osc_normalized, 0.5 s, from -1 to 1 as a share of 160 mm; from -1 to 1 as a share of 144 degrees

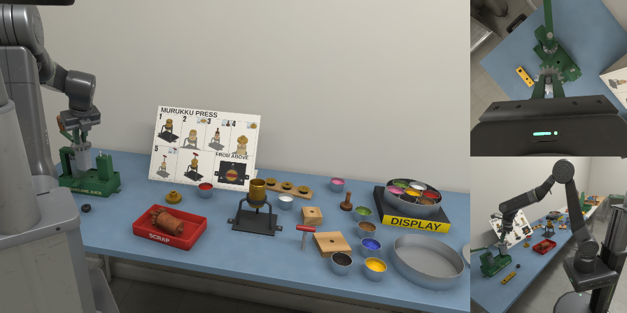R 586 -188 1054, 41 8 -91, 19 -98 0, 14. Base. Camera -604 -27 1533, 75 -50 -43, -54 -84 3

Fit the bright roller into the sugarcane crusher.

[0.100, 0.092, -0.176, -0.002, -0.003, 0.018, 1.00, 0.000, 0.000, 0.000]
